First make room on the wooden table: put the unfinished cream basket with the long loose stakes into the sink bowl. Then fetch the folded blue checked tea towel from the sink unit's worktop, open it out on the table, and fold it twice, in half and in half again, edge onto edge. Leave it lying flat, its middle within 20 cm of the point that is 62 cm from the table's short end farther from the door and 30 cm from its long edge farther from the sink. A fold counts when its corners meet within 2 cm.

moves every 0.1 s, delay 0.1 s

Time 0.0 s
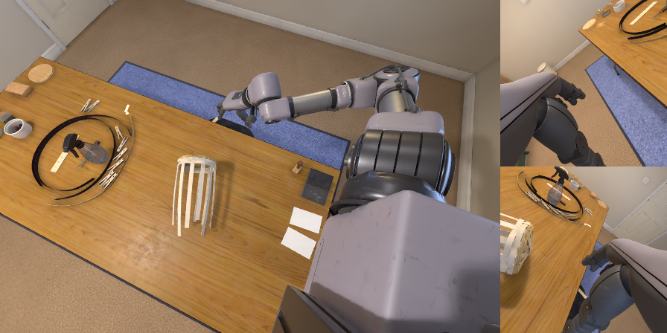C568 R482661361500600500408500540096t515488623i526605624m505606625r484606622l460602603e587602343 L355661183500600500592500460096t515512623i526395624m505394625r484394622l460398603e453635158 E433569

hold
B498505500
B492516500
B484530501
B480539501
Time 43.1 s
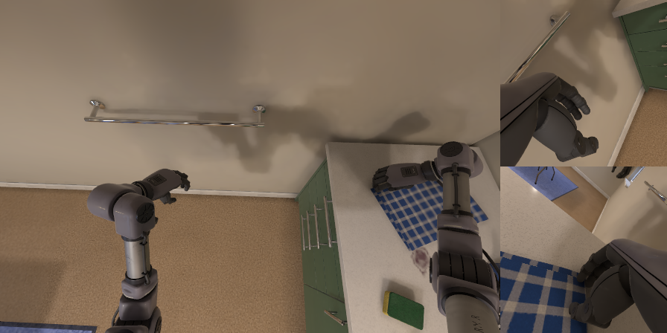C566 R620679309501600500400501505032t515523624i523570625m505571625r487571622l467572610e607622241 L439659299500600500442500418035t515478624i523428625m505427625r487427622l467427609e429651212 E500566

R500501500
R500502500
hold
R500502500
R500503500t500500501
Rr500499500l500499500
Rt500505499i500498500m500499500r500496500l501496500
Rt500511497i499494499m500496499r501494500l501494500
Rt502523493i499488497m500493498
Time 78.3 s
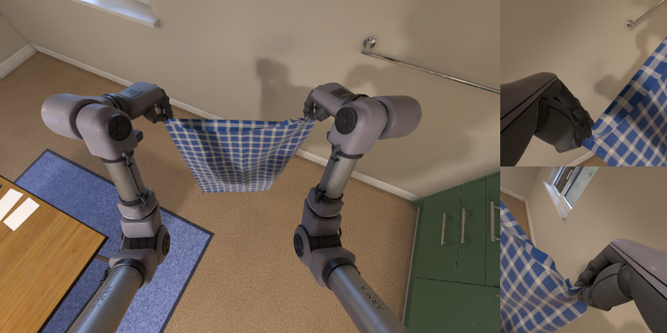C566 R537613340489597523459475588000t511545623i521554626m505554628r489547622l472548610e536632259 L441612340511597524459526413000t512461623i520452625m505449627r489453621l472451610e433634259 E500566

B475523539
B466530551
B459535561
B455538568
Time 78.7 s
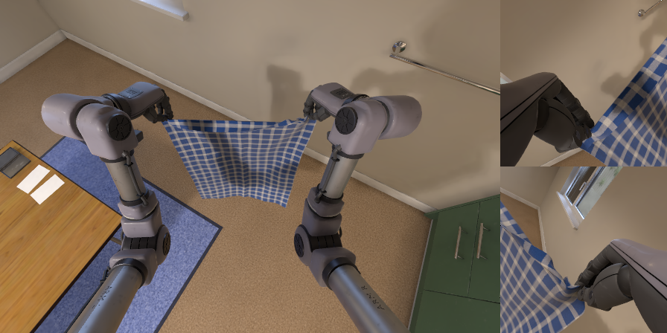C566 R538612340489597523459474588000t511545623i521554626m505555628r489547622l472548610e533632258 L441612341511597524459526413000t512461623i520452625m505449627r489453621l472451610e430634255 E500566

Rm500483491 B453539572
B451541574
B451541573
B454539569
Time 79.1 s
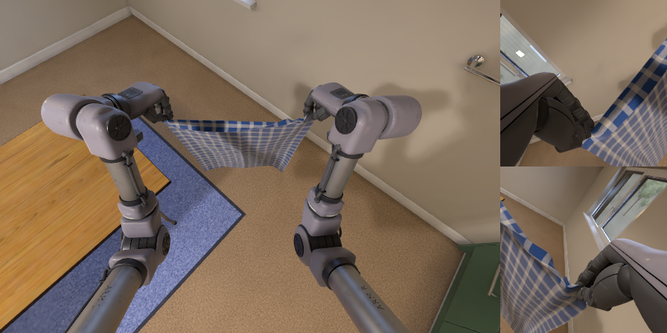C566 R538612340489597523459475588000t511546623i521554626m505555628r489547622l472548610e532632258 L441612340511597524459526413000t512461623i520452625m505449627r489453621l472451610e428634254 E500566

B460534561
B466529552
B472524543
B481517530
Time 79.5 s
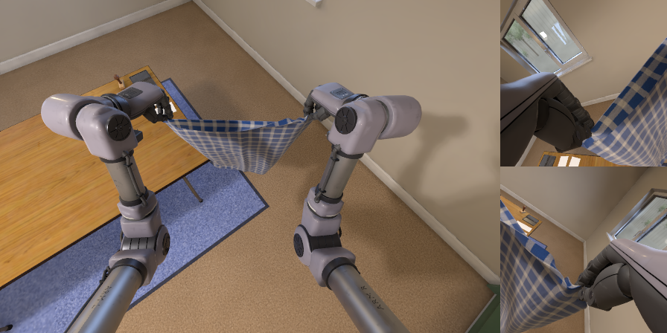C566 R538612340490597523459475588000t510546623i521554626m505555628r489547622l472548610e534632258 L441612340511596524459526413000t512461623i520452625m505449627r489453621l472451610e430634256 E500566

Ri498478489 B490509516
B496505508
B498509510
B496520521
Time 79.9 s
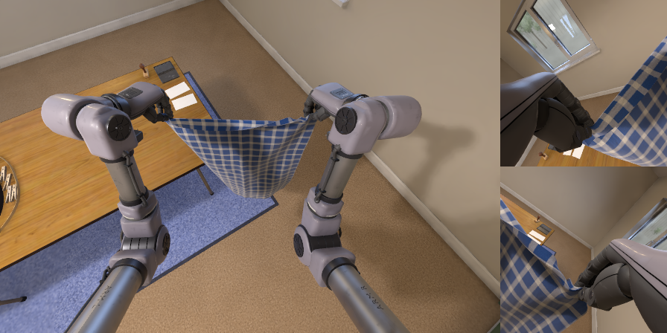C566 R538613340489597523459475588000t510546623i521554626m505555628r489547622l472548610e537632259 L441612340511597524459526413000t512461623i520452625m505449627r489453621l472451610e433634259 E500566

B492532535
L497500500 B488542547
B485550556
B484556562
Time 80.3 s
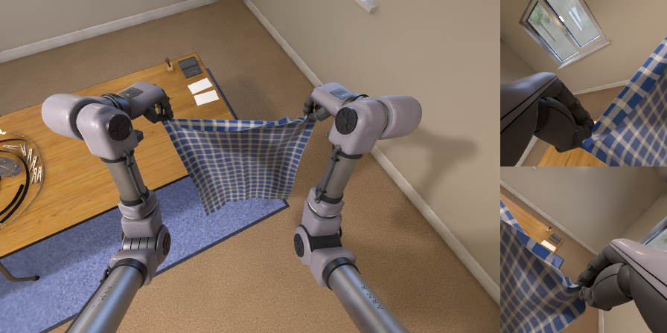C566 R538612340489597523459474588000t510546623i521554626m505555628r489547622l472548610e537632259 L441612341511597524459526413000t512461623i520452625m505449627r489453621l472451610e433634259 E500566

B482559566
B481561569
B481562570
B482558566
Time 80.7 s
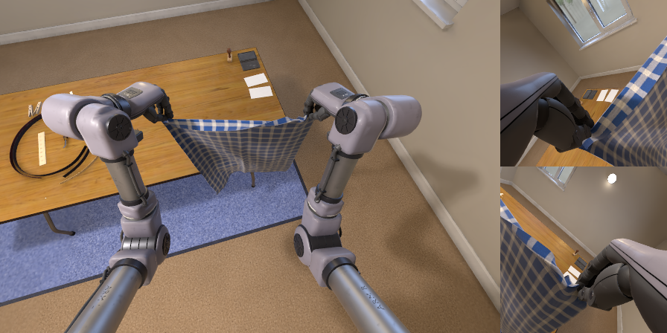C566 R538612340489597523459475588000t510546623i521554626m505555628r489547622l472548610e531632259 L441612341511596524459526413000t512461623i520452625m505449627r489453621l472451610e427634256 E500566

B483554561
B486547553
B490538543
B492529533
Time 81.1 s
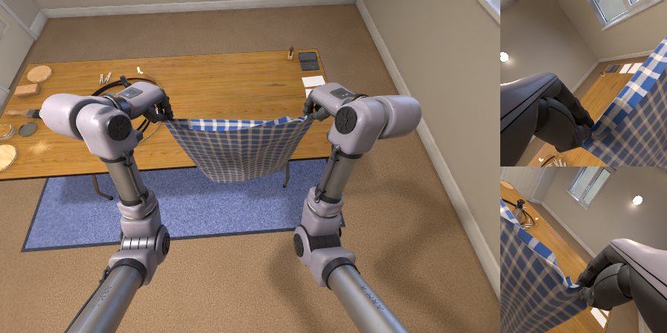C566 R537613340489597523459475588000t510546623i521554626m505555628r489547622l472548610e537632259 L440612340511597524459526413000t512461623i520452625m505449627r489453621l472451610e433634259 E500566

B495518520
B498507508
hold
hold
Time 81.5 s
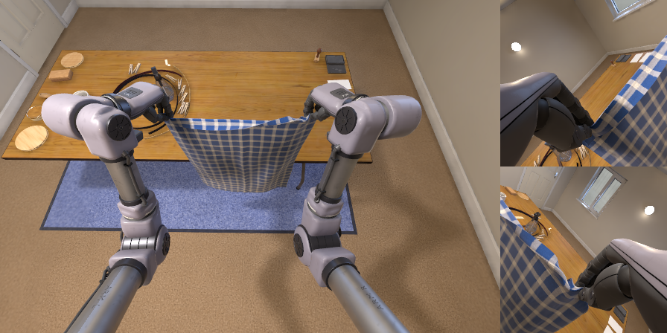C566 R537613340489597523459475588000t509546623i521554626m505555628r489547622l472548610e537632259 L440612340511597524459526413000t512461623i520452625m505449627r489453621l472451610e433634259 E500566

hold
hold
R500500500 L500500500
hold
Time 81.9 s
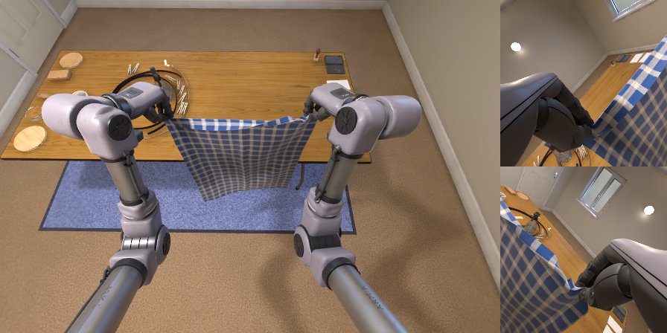C566 R537613340489597523459474588000t509546623i521554626m505555628r489547622l472548610e537632259 L441612340511597524459526413000t512461623i520452625m505449627r489453621l472451610e433634259 E500566

hold
R501507499 L500507499
R502515497 L501515497
R503527493 L503527494
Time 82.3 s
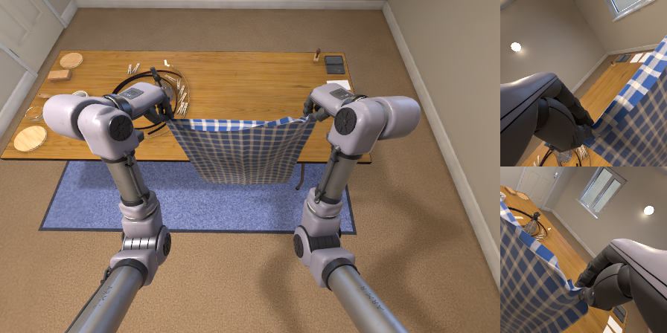C566 R537614340489597523459474588000t509546623i521553625m505555628r489547622l472548610e537633258 L441614340511597524459526413000t512461623i520452625m505449627r489453621l472451610e433635258 E500566

R504537492 L504537492
R505547490 L505546490
R506551490 L506551490
R506551489 L506552489
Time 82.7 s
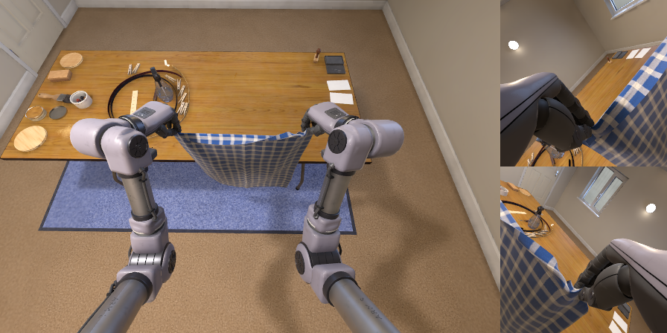C566 R539626337489597523459474588000t510546623i521553625m505555628r489547622l472548610e538641247 L442626338511597524459526413000t512461623i520452625m505449627r489453621l472451610e436642247 E500566

R505552489 L506551489
R505552489 L506552490
R505551490 L506551490
R505553490 L507552489
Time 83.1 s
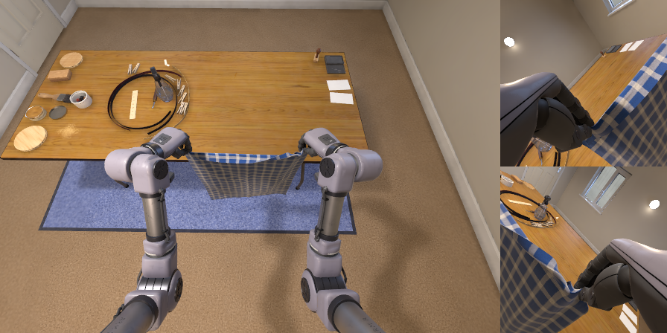C566 R541648333489597523459475588000t510546623i521553625m505555628r489547622l472548610e542648232 L445648333511597523459526413000t512461623i520452625m505449627r489453621l472451610e440649232 E500566

R505551489 L506550489500500500500
R505547490 L505547491
R505542491 L505541492
R503531493 L504530494
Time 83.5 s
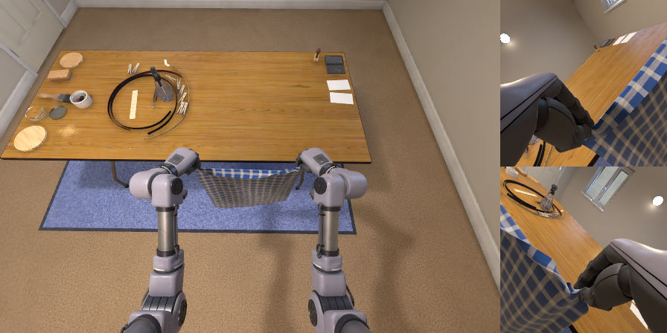C566 R543670328489597523459475588000t510546623i521553625m505555628r489547622l472548610e546651219 L448671329511597523459526413000t512461623i520452625m505449627r489453621l472451610e443651220 E500566

R502519496 L502518496
R501510499 L500508499
L500502500
L500500500
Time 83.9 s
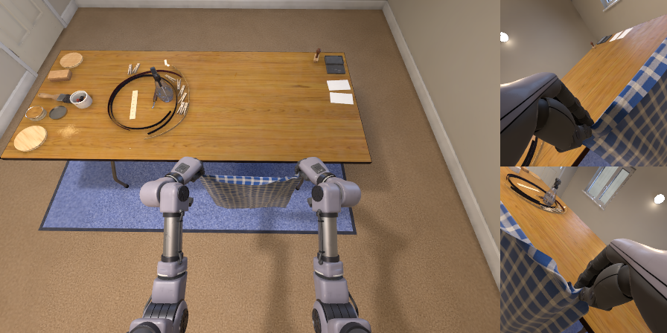C566 R544683326489597523459474588000t510546623i521553625m505555628r489547622l472548610e548652215 L449683326511597523459526413000t512461623i520452625m505449627r489453621l472451610e444652216 E500566

R500499500
hold
B502500500
B505500500
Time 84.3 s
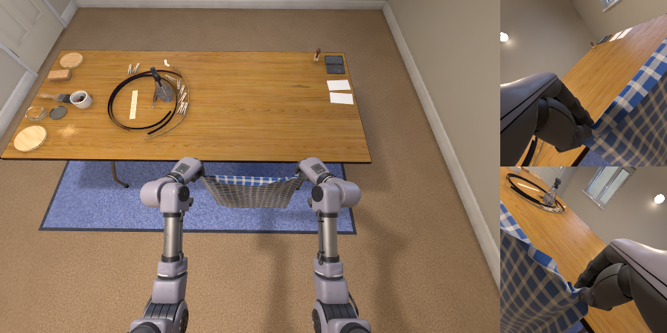C566 R544683326489597523459474588000t510546623i521553625m505555628r489547622l472548610e548652215 L449683326511597523459526413000t512461623i520452625m505449627r489453621l472451610e444652216 E500566

B511500500
B516500500
B521500500
B526500500
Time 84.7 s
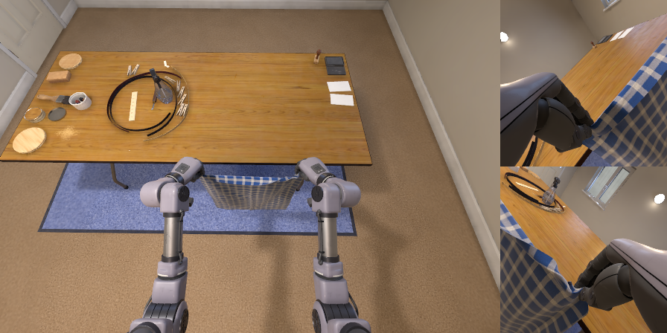C566 R544683326489597523459474588000t510546623i521553625m505555628r489547622l472548610e548652215 L449683326511597523459526413000t512461623i520452625m505449627r489453621l472451610e444652216 E500566

B531500500
B535500500
B539500500
B544500500
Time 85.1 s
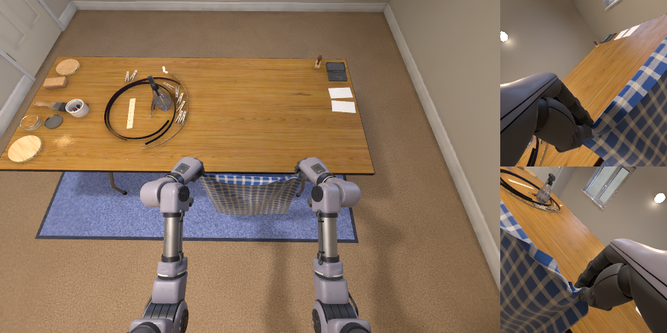C566 R544683326489597523459474588000t510546623i521553625m505555628r489547622l472548610e548652215 L449683326511597523459526413000t512461623i520452625m505449627r489453621l472451610e444652216 E500566

B547500500
B551500500
B555500500
B559500500
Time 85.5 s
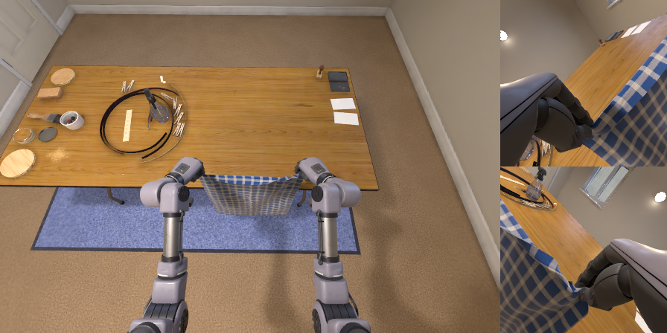C566 R544683326489597523459474588000t510546623i521553625m505555628r489547622l472548610e548652218 L449683326511597523459526413000t512461623i520452625m505449627r489453621l472451610e444652219 E500566

B561500500
B563500500
B566500500
B569500500
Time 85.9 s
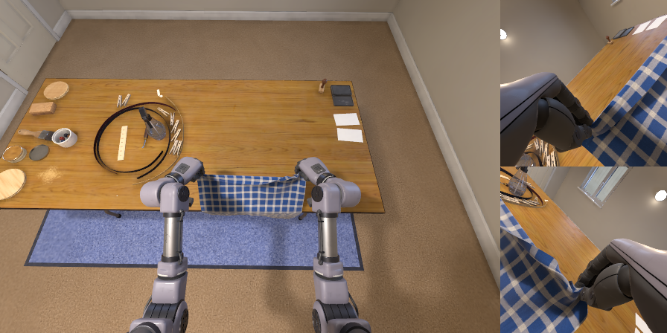C566 R544683326489597523459474588000t510546623i521553625m505555628r489547622l472548610e548652215 L449683326511597523459526413000t512461623i520452625m505449627r489453621l472451610e444652216 E500566

B571500500
B571500500
B572500500
B573500500
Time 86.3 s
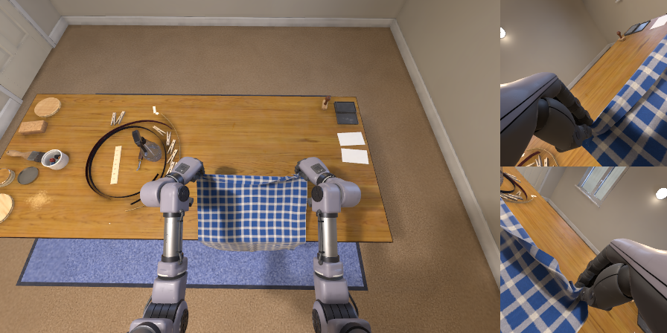C566 R544683326489597523459474588000t510546623i521553625m505555628r489547622l472548610e548652215 L449683326511597523459526413000t512461623i520452625m505449627r489453621l472451610e444652216 E500566

B574500500
B574500500
B572500500
B572500500
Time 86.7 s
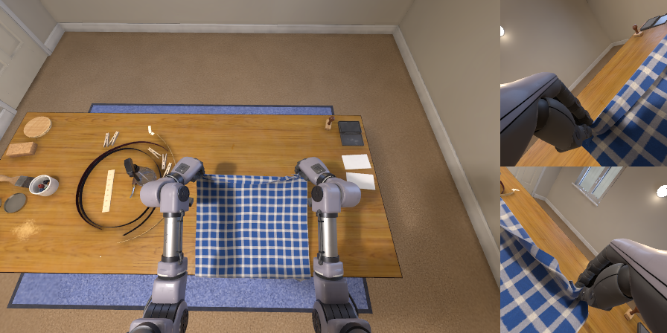C566 R544682326489597523459474588000t510546623i521553625m505555628r489547622l472548610e548652219 L449682327511597524459526413000t512461623i520452625m505449627r489453621l472451610e445652220 E500566

B572500499
B571500499
B568500500
B567500501
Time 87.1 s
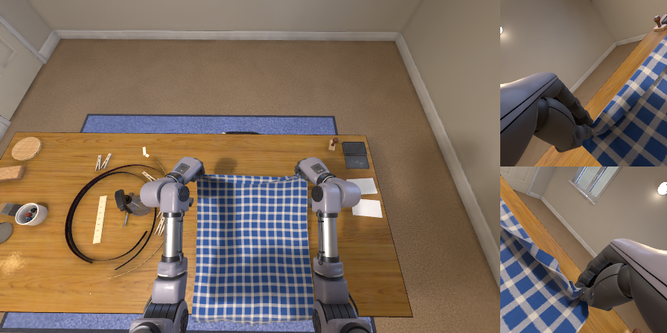C566 R544682326489597524459474588000t510546623i521553625m505555628r489547622l472548610e548652215 L449682327511597524459526413000t512461623i520452625m505449627r489453621l472451610e444652216 E500566

B564500500
B561500500
B557500500
B554500500
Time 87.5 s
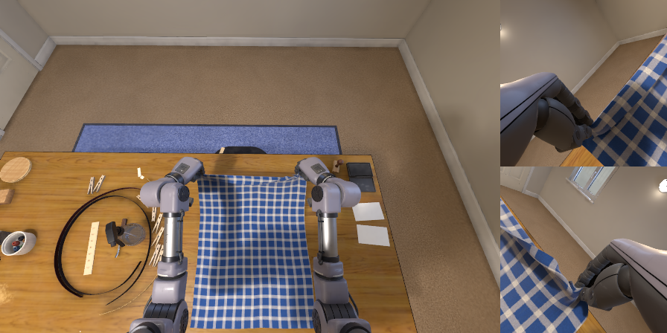C566 R544683326489597523459474588000t510546623i521553625m505555628r489547622l472548610e548652219 L449683326511597523459526413000t512461623i520452625m505449627r489453621l472451610e444652219 E500566

B551500500
B548500500
B544500500
B539500500
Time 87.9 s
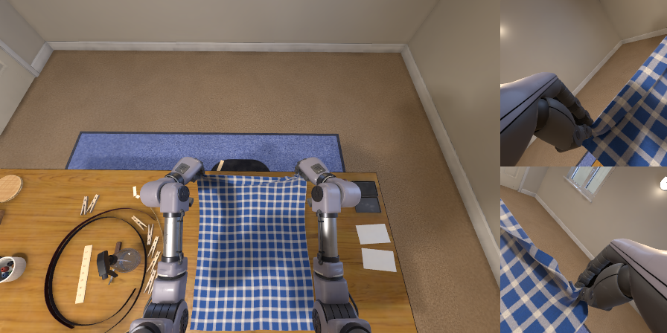C566 R544683326489597523459474588000t510546623i521553625m505555628r489547622l472548610e548652215 L449683326511597524459526413000t512461623i520452625m505449627r489453621l472451610e444652216 E500566

B535500500
B530500500
B526500500
B521500500
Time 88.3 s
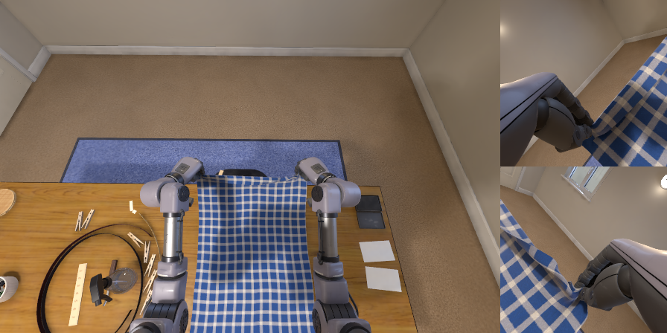C566 R544683326489597523459474588000t510546623i521553625m505555628r489547622l472548610e548652215 L449683326511597523459526413000t512461623i520452625m505449627r489453621l472451610e444652216 E500566

B516500500
B511500500
B506500500
hold
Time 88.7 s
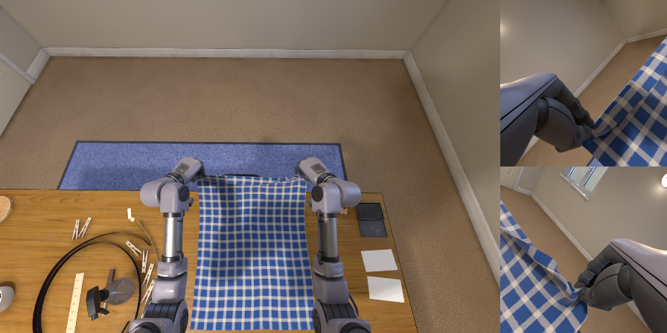C566 R544683326489597523459474588000t510546623i521553625m505555628r489547622l472548610e548652215 L449683326511597523459526413000t512461623i520452625m505449627r489453621l472451610e444652216 E500566

hold
hold
R500505503 L500505503
R500512507 L500512507
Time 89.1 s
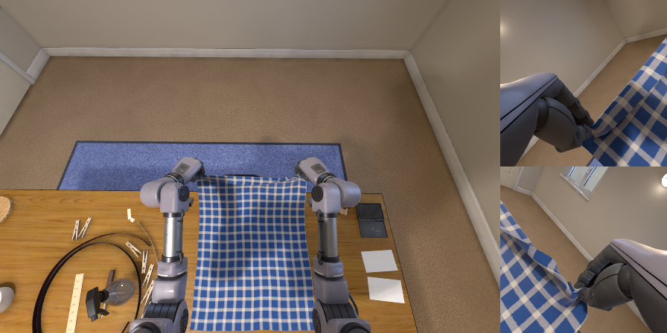C566 R544683326489597523459474588000t510546623i521553625m505555628r489547622l472548610e548652215 L449683326511597523459526413000t512461623i520452625m505449627r489453621l472451610e444652216 E500566

R501520512 L499520513
R501528517 L499527517
R501534521 L499534520
R501536522 L499537521
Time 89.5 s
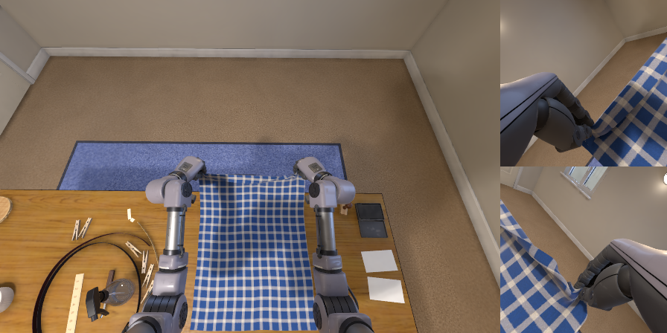C566 R544691331489597523459475588000t510546623i521553625m505555628r489547622l472548610e549651220 L449691331511597523459526413000t512461623i520452625m505449627r489453621l472451610e444651221 E500566

R501538522 L499539522
R501538522 L499537522
R501536521 L500535521
R501531518 L500531519
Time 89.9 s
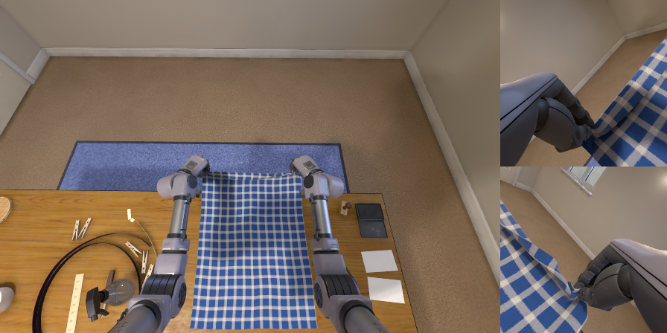C566 R544708340489597523459475588000t510546623i521553625m505555628r489547622l472548610e550648232 L449708341511597523459526413000t512461623i520452625m505449627r489453621l472451610e442648232 E500566

R501523514 L499524514
R501515509 L499515509
R501507504500500500500 L499507504
hold
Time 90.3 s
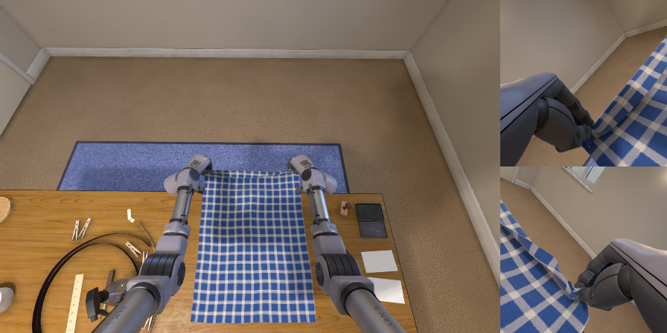C566 R545718347489597523459474588000t509546623i521553625m505555628r489547622l472548610e551644242 L449718347511597523459526413000t512461623i520452625m505449627r489453621l472451610e441644243 E500566

R500500500
L499500500
hold
Rt509527485i499484492m500487492r500503500l499504500 Lt506472487i499516492m500510494r500497501l499497500
